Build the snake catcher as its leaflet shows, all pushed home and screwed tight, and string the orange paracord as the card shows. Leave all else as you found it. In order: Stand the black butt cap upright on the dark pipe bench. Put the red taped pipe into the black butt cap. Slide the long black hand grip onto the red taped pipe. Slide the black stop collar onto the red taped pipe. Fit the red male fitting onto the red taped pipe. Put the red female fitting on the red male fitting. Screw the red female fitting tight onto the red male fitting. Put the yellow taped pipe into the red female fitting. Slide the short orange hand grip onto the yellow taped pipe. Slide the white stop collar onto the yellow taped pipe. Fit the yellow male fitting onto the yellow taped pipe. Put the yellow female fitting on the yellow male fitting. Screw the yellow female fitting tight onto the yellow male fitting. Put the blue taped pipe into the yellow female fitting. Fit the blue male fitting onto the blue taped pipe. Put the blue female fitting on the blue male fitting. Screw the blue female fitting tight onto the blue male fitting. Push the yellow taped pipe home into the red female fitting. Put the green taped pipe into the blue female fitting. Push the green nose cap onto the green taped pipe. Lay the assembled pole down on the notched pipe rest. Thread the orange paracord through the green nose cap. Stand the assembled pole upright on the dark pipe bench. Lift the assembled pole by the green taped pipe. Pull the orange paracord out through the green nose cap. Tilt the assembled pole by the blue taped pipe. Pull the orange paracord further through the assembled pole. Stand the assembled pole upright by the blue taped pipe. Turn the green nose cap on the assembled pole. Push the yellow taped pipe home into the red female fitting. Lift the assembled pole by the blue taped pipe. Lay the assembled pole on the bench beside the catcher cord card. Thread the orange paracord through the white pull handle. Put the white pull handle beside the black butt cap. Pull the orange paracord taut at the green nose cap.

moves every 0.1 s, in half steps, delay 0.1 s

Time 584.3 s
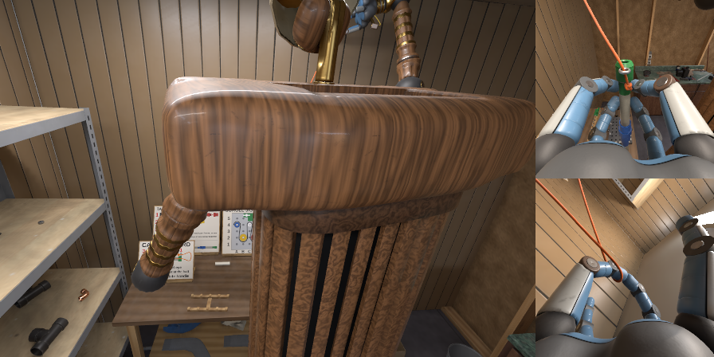C523 R568443568405530500470405500000t500493663i615500677m500507663r385500677e640509510 L495610501600500505504429430029t500524678i523499678m500476679r475500678e418648400

L499498494
R498496495
hold
L498498496
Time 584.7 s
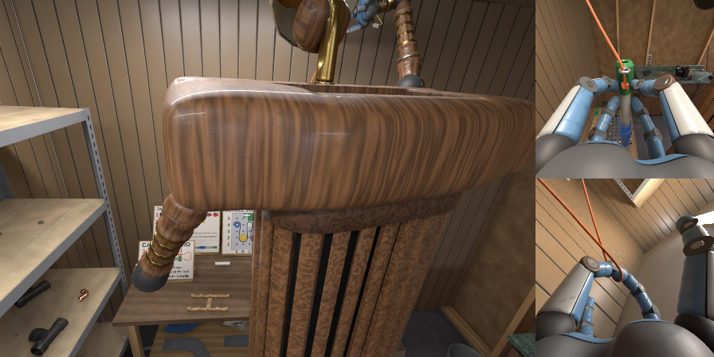C523 R569443568405531501469405500000t500493663i615500677m500507663r385500677e640508510 L495610501600500505504429430029t500524678i523499678m500476679r475500678e418648400

hold
hold
R497498493 L498498495
L495498494
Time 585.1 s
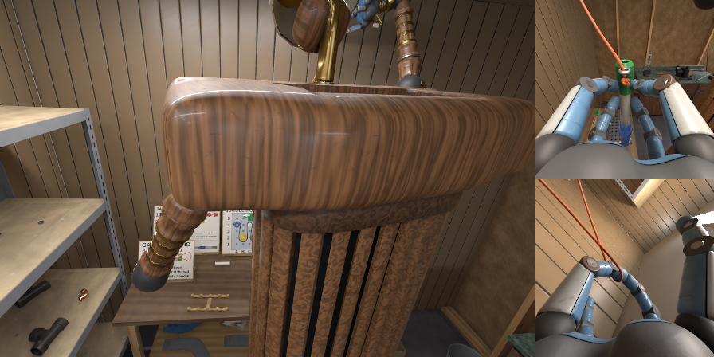C523 R569443568405531501469405500000t500493663i615500677m500507663r385500677e640508509 L495610501600500505504429430029t500524678i523499678m500476679r475500678e418648400

hold
R497498493 L498496495
hold
hold
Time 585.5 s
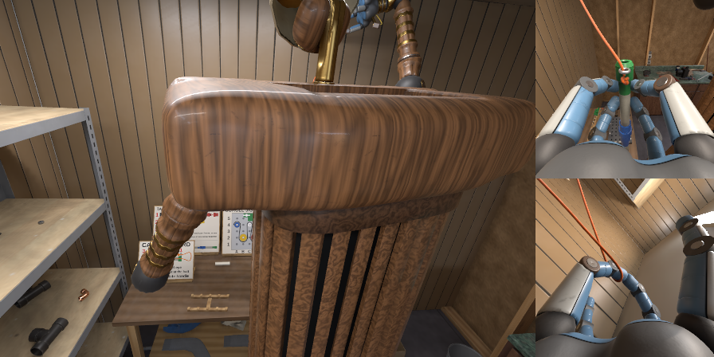C523 R569443568405531501469405500000t500493663i615500677m500507663r385500677e640508509 L494610501600500505504429430029t500524678i523499678m500476679r475500678e418648400

hold
hold
R492500492
R490502491
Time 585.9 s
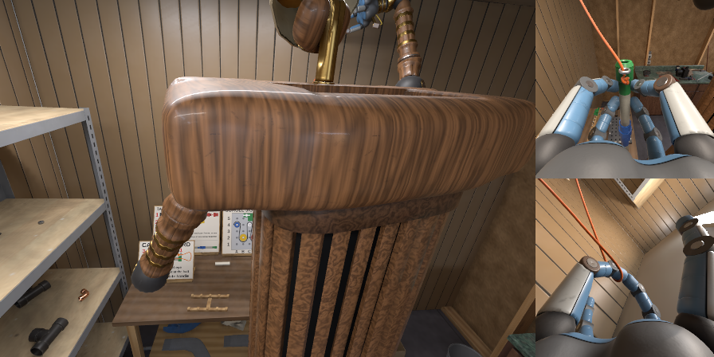C523 R569443568405531501469405500000t500493663i615500677m500507663r385500677e640508510 L495610501600500505504429430029t500524678i523499678m500476679r475500678e418648400

R483508492
R477512493500498500500
R470518492499496498500
R463522490 L498498496
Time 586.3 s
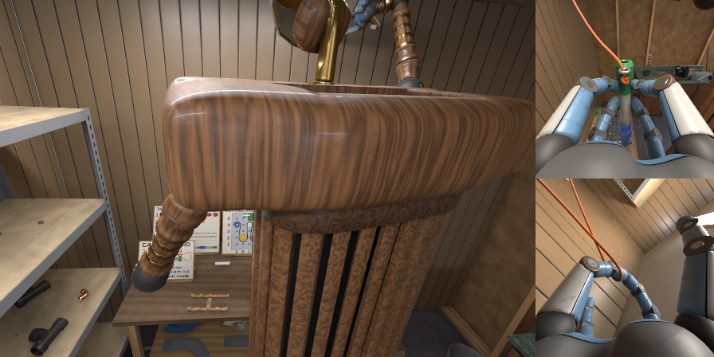C523 R566445568405531501469405500000t500493663i615500677m500507663r385500677e640511511 L494610501600500505504429430029t500524678i523499678m500476679r475500678e418648400

R455528487500496500500e496524515
R449532488500496500500
R443536486501496497500
R436542485501494497500
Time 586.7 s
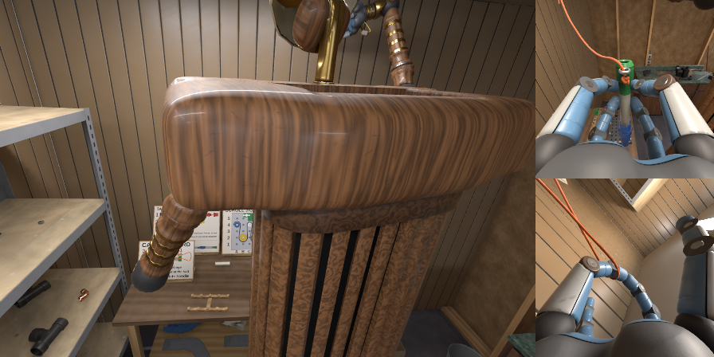C523 R557451567405532498468405499000t500493663i615500677m500507663r385500677e639517513 L494610501600500505504429430029t500524678i523499678m500476679r475500678e418648400

R426546482499494498500
R420548479499494498500e479540522
R419544470502494499500e482534519
R421538461500494500500e481532517
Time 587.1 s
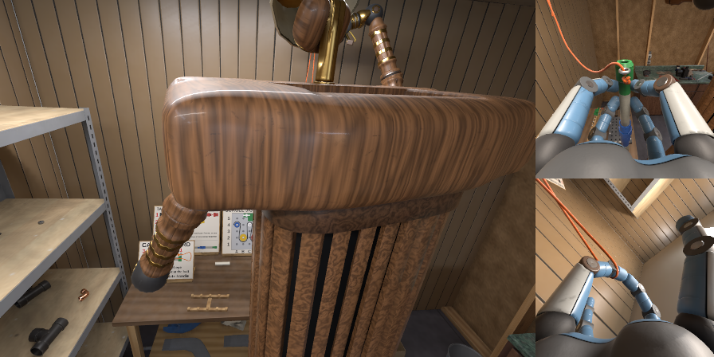C523 R541462564406533494467406498000t500493663i615500677m500507663r385500677e636525518 L494610501600500505504429430029t500524678i523499678m500476679r475500678e418648400

R422534452499494498500e479528516
R423528445e475522518
R423522440e480518513 Li490508495m494514493
R426516437500498500500e483512510
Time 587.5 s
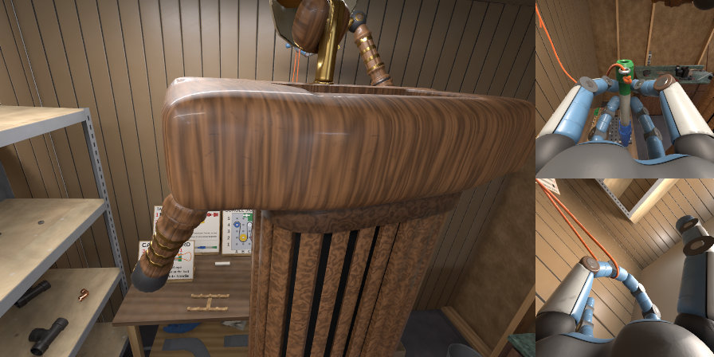C523 R524470555406534491466406497000t500493663i615500677m500507663r385500677e633532521 L495610501600500505504429430029t500524678i523499678m500476679r475500678e418648400

R430510431e479506512
R433506429e482498508
R439504431e482496508 Lt500492496i487501493m500513493r512500494
R446502437e482496508
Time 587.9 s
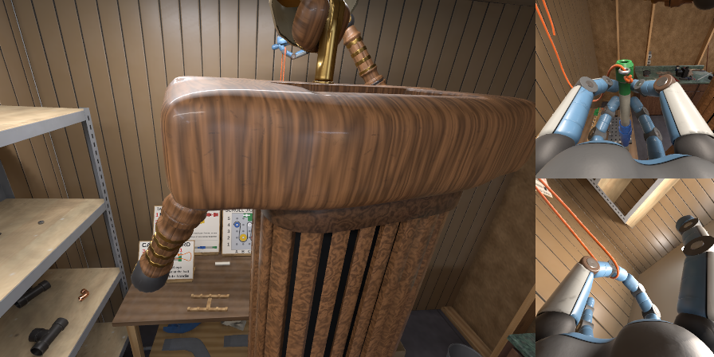C523 R508473541407535490466406497000t500493663i615500677m500507663r385500677e630533522 L494610501600500505504429430029t500524678i523499678m500476679r475500678e418648400

R452502442e483490506
R458502451e485492505
R463500457e483492506
R470500463e483492506
